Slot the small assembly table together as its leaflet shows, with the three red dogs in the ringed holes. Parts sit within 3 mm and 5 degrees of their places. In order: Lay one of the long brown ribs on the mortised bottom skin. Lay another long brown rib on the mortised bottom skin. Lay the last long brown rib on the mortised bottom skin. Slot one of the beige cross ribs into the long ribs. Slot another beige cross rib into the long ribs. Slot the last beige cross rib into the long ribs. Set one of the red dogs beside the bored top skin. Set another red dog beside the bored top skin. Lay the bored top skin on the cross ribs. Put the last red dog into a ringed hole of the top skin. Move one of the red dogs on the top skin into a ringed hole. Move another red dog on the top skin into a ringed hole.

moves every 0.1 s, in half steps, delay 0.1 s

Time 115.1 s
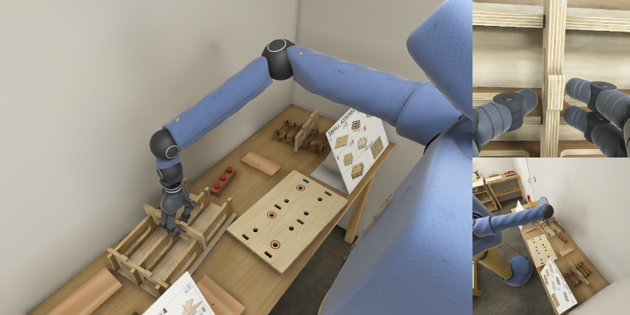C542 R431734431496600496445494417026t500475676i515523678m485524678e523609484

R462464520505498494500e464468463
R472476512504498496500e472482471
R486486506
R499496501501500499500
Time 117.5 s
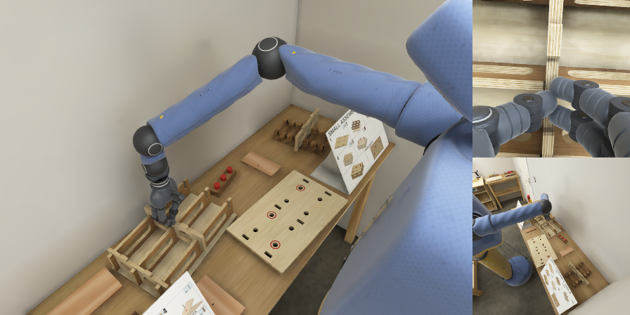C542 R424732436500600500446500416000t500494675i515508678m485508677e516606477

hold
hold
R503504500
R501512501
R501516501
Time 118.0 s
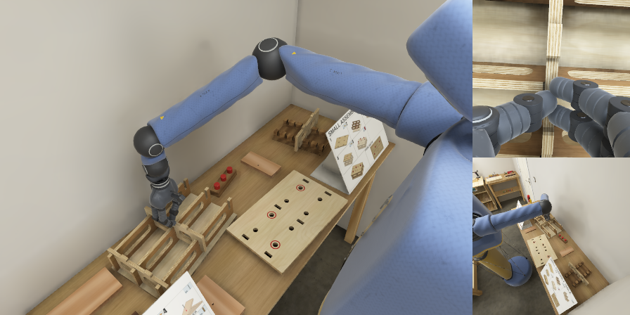C542 R424732436499600500446500416000t500494675i515508678m485508678e516606477

R504516501
R504518501
R503520503
R503520503
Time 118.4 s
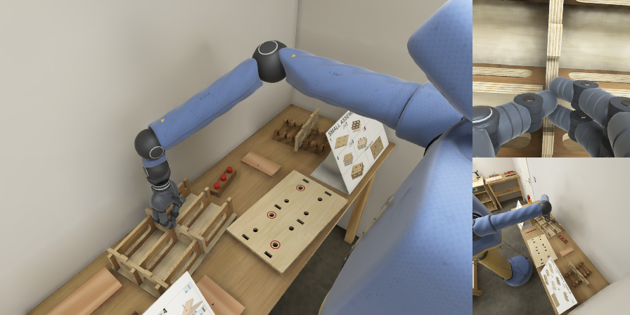C542 R424735436499600500446499416000t500494675i515508678m485508678e516608477

R504520501
R504516501
R503514500
R503516500
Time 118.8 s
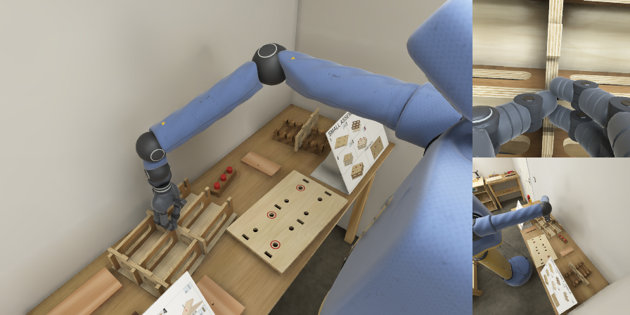C542 R424738436499600500446500416000t500494675i515508678m485508678e516611477

R503518500
R503520500
hold
hold
R501508499t500519489i500483492m500484492
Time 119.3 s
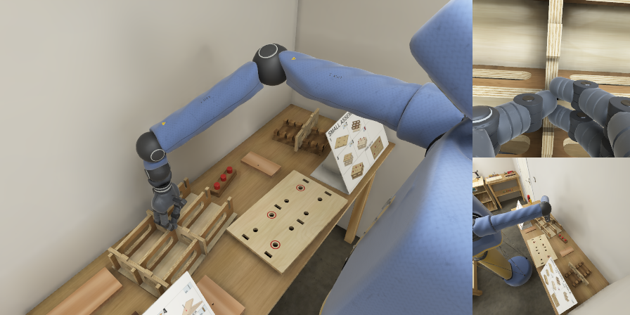C542 R424738436499600500446500416000t500494675i515507678m485508678e516611477

R501498499t500505496i500496496m500496496
R501490499t500488501i500510500m500510500
R501478499t500482502i500515501m500515501e499482499
R503460497t500482503i500515502m500515502
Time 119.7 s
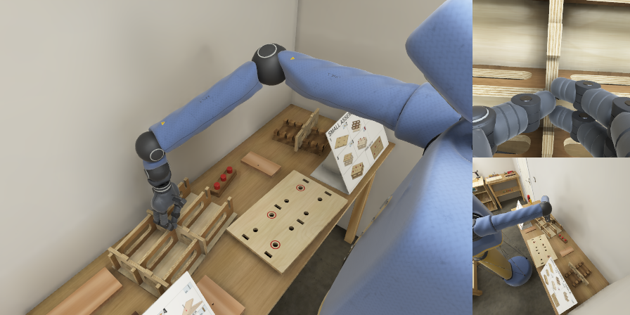C542 R424736437500600500446500416008t500485675i515515677m485515677e516609477

R507448498t500491501i500508501m500508501
R522444515500494500500
R537442537499488499500
R554464556499484499500
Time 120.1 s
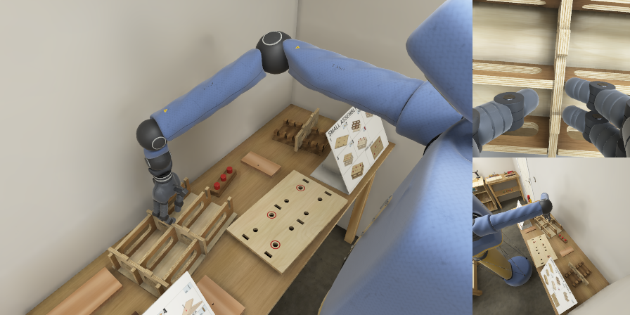C542 R427726440499600501449500414024t500476677i515523678m485523678e519603480

R567488569499480499500e564476552
R573500571499478499500
R571498570499478499500
R571498570499478499500
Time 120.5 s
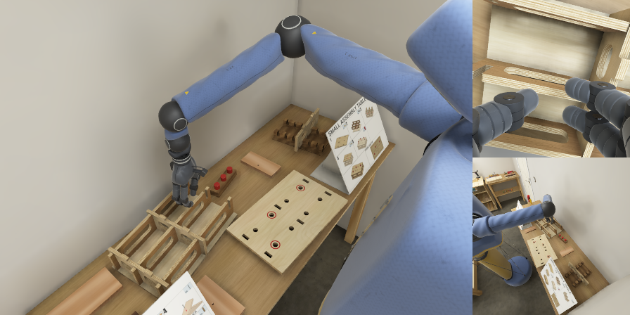C542 R442724455500600499463499407024t500476676i515523678m485523678e533597491

R571498570499478499500e568488542
R571500570500480497500e566486538
R571500570501480499500e572488537
R571500570500478500500e572492535
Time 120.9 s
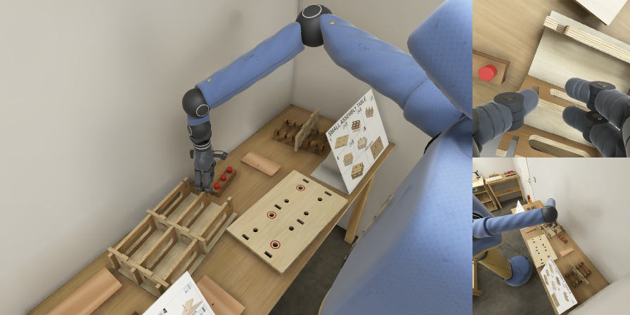C542 R458724471500600499478499402024t500476676i515523678m485523678e550593502

R573498571499478499500e572492532
R572498573499480499500e570490528
R573500571499480499500
R571496570500478500500
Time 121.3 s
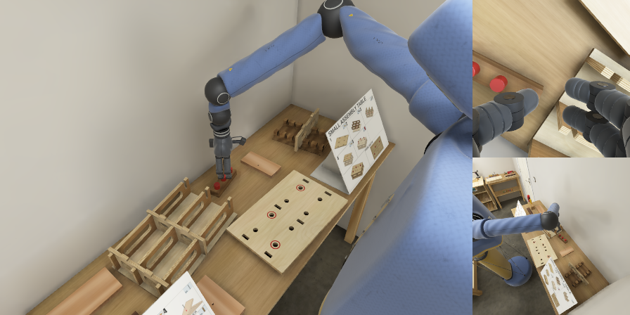C542 R474724488501600498495498400024t500476676i515523678m485523678e567590509

R571498570500478500500
R570498571499478499500e564490516
R570500571500478497500e561490514
R570498571501480499500e563492512
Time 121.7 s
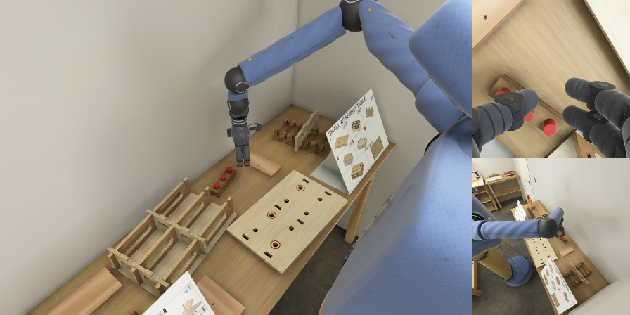C542 R490724505501600497512497401024t500476676i515523678m485523678e584588514

R571500570500480500500e560492509
R571496570500478500500e563500509
R571496570500478500500e568524512
R573500571500480497500e564528511
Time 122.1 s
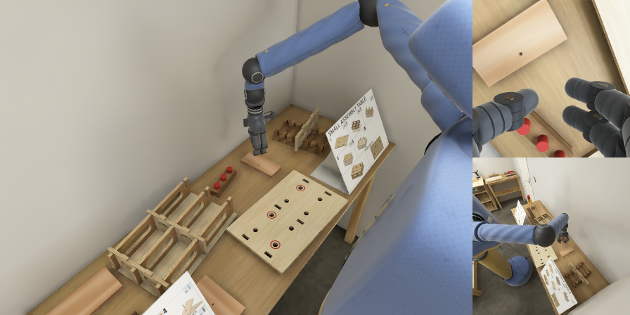C542 R507724521502600497529497404024t500476676i515523678m485523678e599586516

R573500571500480497500e557516507
R570496571500478500500
R569496570500478500500e557520504
R571498570501478499500e552524503
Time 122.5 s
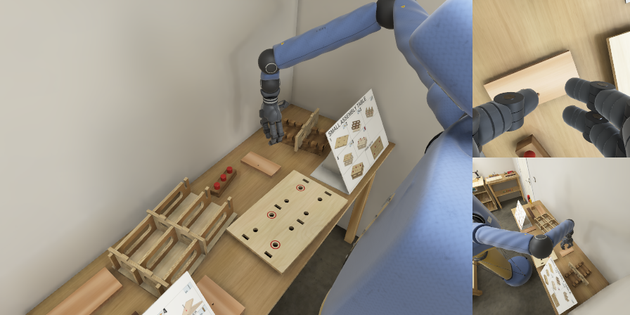C542 R523725538503600496544496410024t500476676i515523678m485523678e614589518

R573500571501480499500e544510500
R570496571500480500500
R569496570500478500500e535518500
R571498570501478499500e535526500
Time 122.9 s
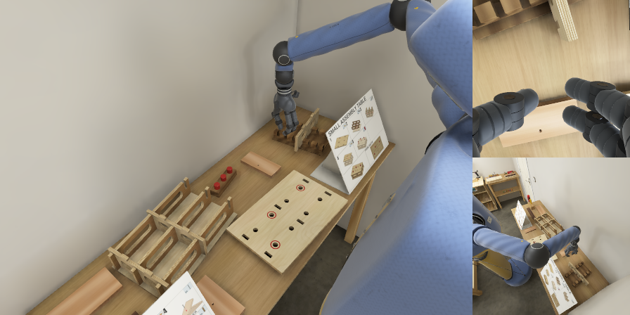C542 R539725554503600496558495419024t500476676i515523678m485523678e625591518

R573500571501478499500e531520499
R570498571500478500500e517512499
R571498570499480499500e508504500
R571496570501480499500e508506500
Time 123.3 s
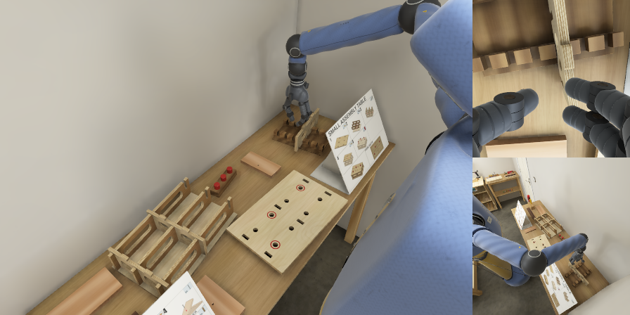C542 R555725571504600496571494430024t500476676i515523678m485523678e634594518

R569496570501478499500e510526501
R569498567500480500500
R564502560500482500500
R544510541501486499500
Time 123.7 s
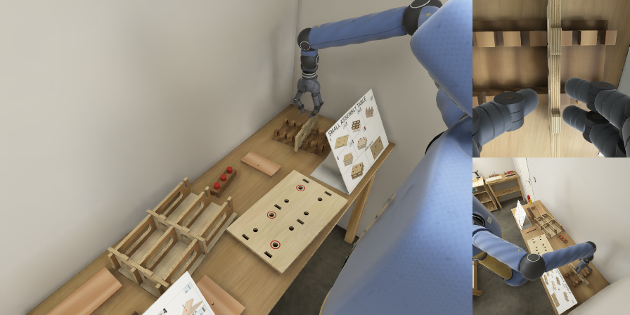C542 R571726587505600496581494442024t500476676i515523678m485523678e637597517

R520520519
R506514505501498499500
hold
R501496496503500500500
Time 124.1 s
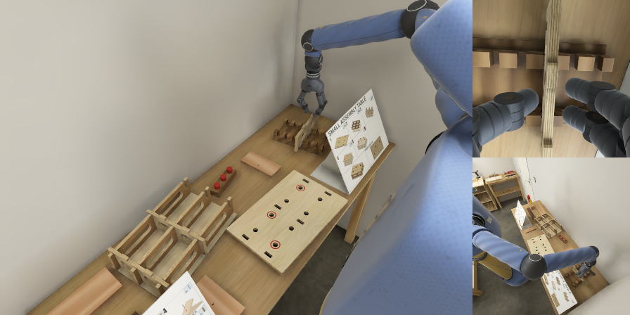C542 R575729592506600496584493446024t500476676i515523678m485523678e636599518

hold
hold
hold
hold
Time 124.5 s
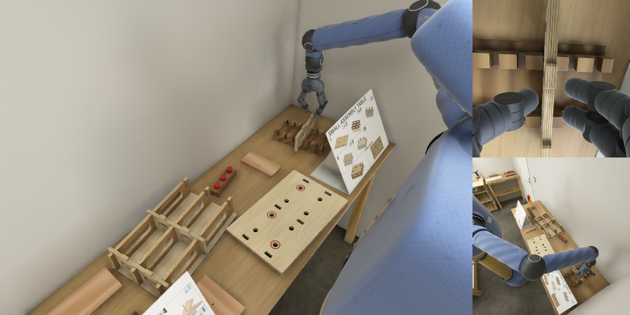C542 R576729591506600497584494446024t500476676i515523678m485523678e637599518

hold
R500494494
hold
hold
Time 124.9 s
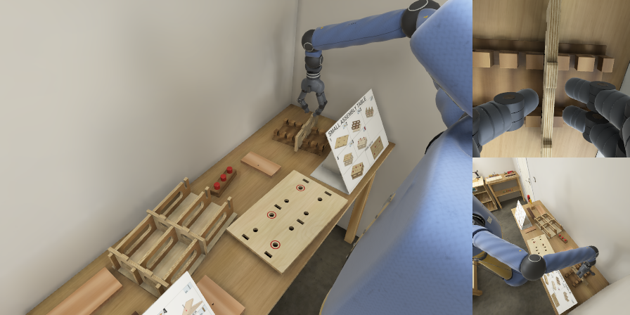C542 R575729591506600497584494446024t500476676i515523678m485523678e637599518

hold
R498514496
R497532494499500499500
R498538496
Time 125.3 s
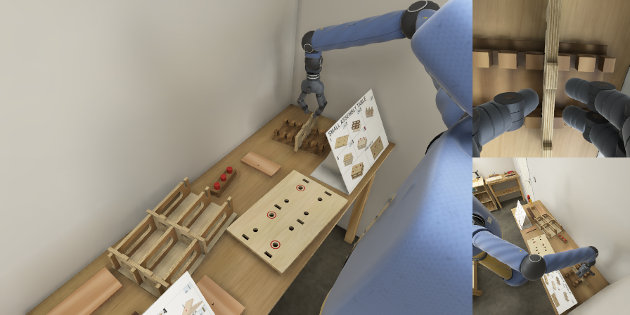C542 R575732591506600497584493446024t500476676i515523678m485523678e637599518

R500536497e483544503
R503532494e492542503
R503528494e487532505
R501514496
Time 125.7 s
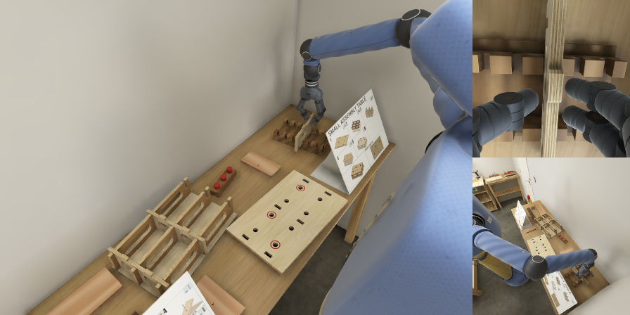C542 R575740591506600496584492446024t500476676i515523678m485523678e634606518

hold
hold
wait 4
R503494497
hold
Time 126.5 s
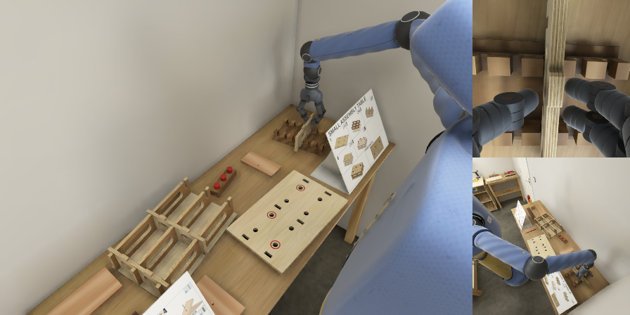C542 R575742591506600496584493446024t500476676i515523678m485523678e634607518

R500496497
hold
Rt500505500i500494500m500495500
hold
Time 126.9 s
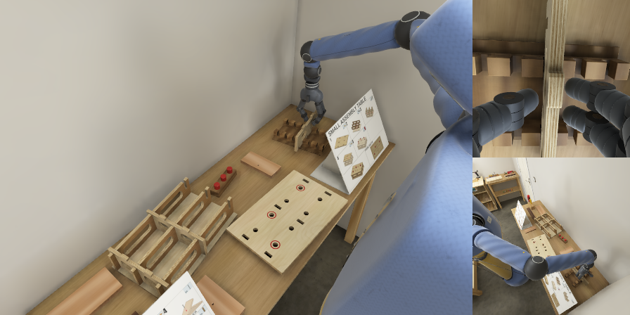C542 R575742591506600496584493446024t500476676i515522678m485523678e634607518

Rt500505500i500494500m500495500
Rt500505500i500494500m500495500
Rt500505500i500494500m500495500
Rt500505500i500494500m500494500
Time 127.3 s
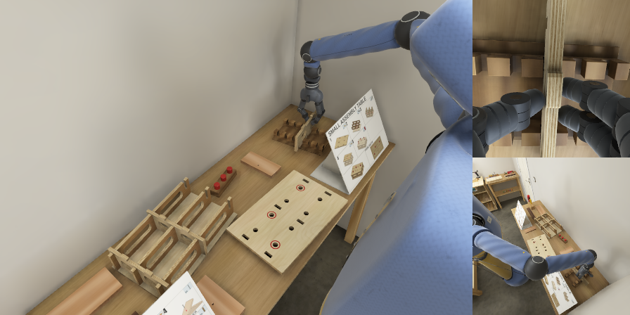C542 R575742591506600496584493446011t500483677i515515679m485516678e634607518

Rt500499500i500499499m500498500
Rt500510496i500491496m500493497
Rt500520490i500484492m500486493
Rt500527486i500479490m500480491
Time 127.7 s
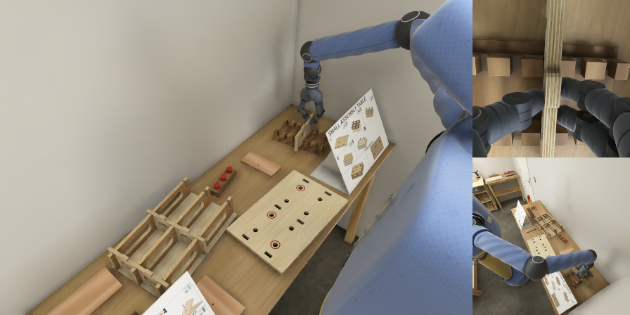C542 R575742591506600496584493446007t500484677i515513678m485514678e634607518

R500484497m500481491
R501462496
R501436496
R500412497
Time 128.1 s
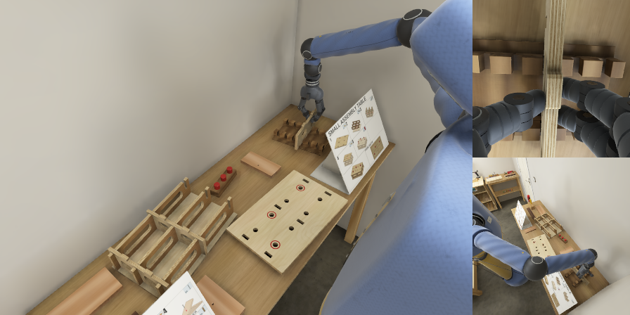C542 R576737591506600496584493446006t500485676i515513678m485513678e636606518

R493402490500502500500
R482402481499506499500
R465424461497512500500
R443460441497522500500e486486500
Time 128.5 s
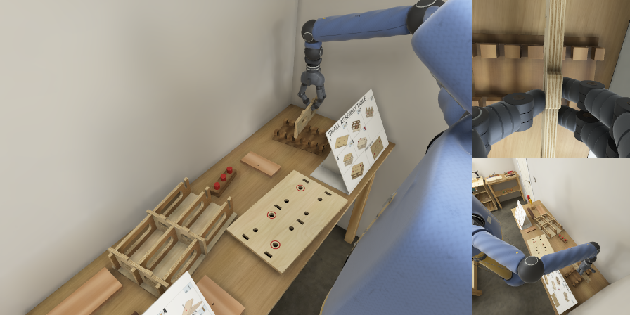C542 R571716587505600496581493442006t500485676i515513678m485513678e641596517

R430486429499526499500
R427494423499528499500
R428496422499528501500
R428496422499528501500e470506505
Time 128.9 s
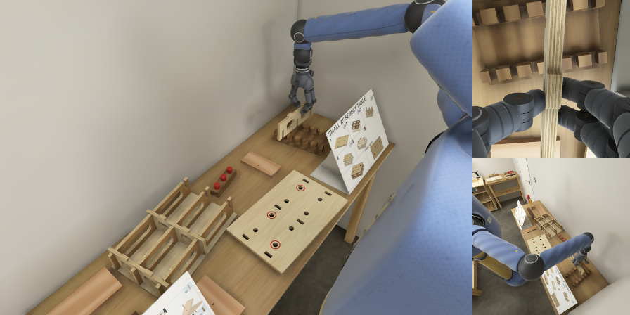C542 R558714573505600495569493428006t500485676i515513678m485513678e639595517

R427494423499528501500e461486504
R425494422499528501500e458488504
R427496423499528501500e461498504
R427496423499528501500
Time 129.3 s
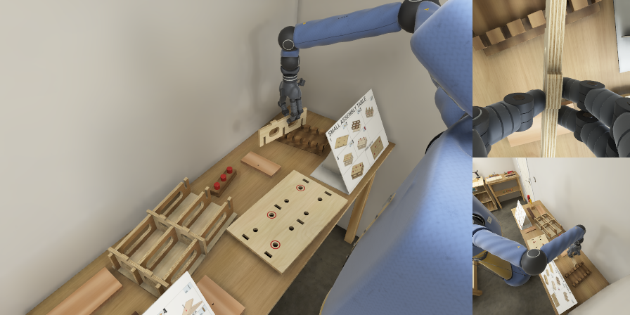C542 R541714556503600494552493415006t500485676i515513678m485513678e633593518

R430496423499528501500
R430498423499528501500e455510504
R428496424499528501500e443490502
R427494423499528501500e442488500
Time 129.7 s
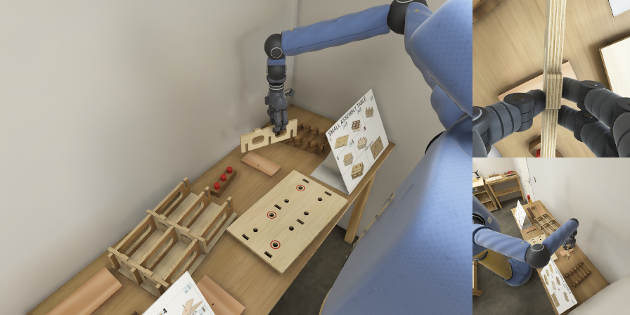C542 R525715540502600493532493406006t500485676i515513678m485513678e624594518

R428494422499528501500e448500500
R428496422499528501500e448512500
R428496424499528501500e443514499
R428496424499528501500e442514498
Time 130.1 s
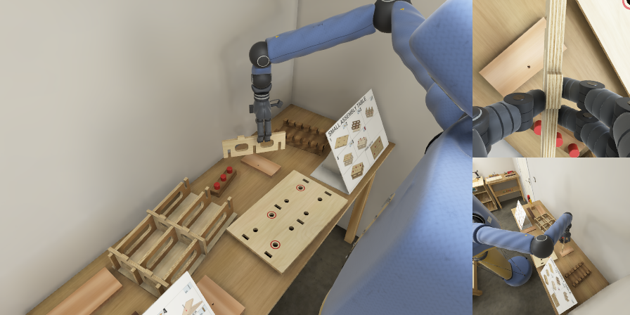C542 R509714523500600493511493401006t500485676i515513678m485513678e612592518

R428496424500528500500e442518498
R427496423500526500500e440516496
R427496423499526501500e438516493
R428496422499528501500e439514492
